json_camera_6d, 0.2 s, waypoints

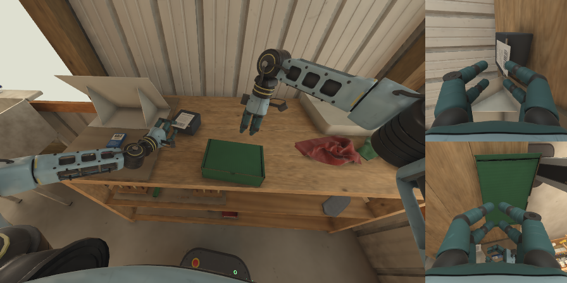R 127 -46 523, -16 73 66, -20 63 -75, 5, tips 18 -11 131, 19 11 131, -19 11 131, -19 -11 131. L -187 -67 641, 33 -53 78, -8 81 58, 27, tips 18 21 131, 19 -21 131, -19 -21 131, -19 21 131. Base. Head 10 48. Camera 1397, 0 -67 -74
{"right": {"position": [0.127, -0.046, 0.523], "rotation": [0.967, 0.251, -0.041, -0.196, 0.631, -0.751], "gripper": 0.005, "thumb": [0.018, -0.011, 0.131], "index": [0.019, 0.011, 0.131], "middle": [-0.019, 0.011, 0.131], "ring": [-0.019, -0.011, 0.131]}, "left": {"position": [-0.187, -0.067, 0.641], "rotation": [0.941, 0.253, -0.224, -0.081, 0.812, 0.578], "gripper": 0.027, "thumb": [0.018, 0.021, 0.131], "index": [0.019, -0.021, 0.131], "middle": [-0.019, -0.021, 0.131], "ring": [-0.019, 0.021, 0.131]}, "base": [0.000, 0.000, 0.000], "head": [0.175, 0.837]}

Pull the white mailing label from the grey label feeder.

{"right": {"position": [0.127, -0.046, 0.524], "rotation": [0.967, 0.249, -0.045, -0.197, 0.631, -0.750], "gripper": 0.005, "thumb": [0.018, -0.011, 0.131], "index": [0.019, 0.011, 0.131], "middle": [-0.019, 0.011, 0.131], "ring": [-0.019, -0.011, 0.131]}, "left": {"position": [-0.182, -0.055, 0.677], "rotation": [0.944, 0.247, -0.219, -0.018, 0.702, 0.712], "gripper": 0.026, "thumb": [0.018, 0.021, 0.131], "index": [0.019, -0.021, 0.131], "middle": [-0.019, -0.020, 0.131], "ring": [-0.019, 0.021, 0.131]}, "base": [0.000, 0.000, 0.001], "head": [0.179, 0.837]}
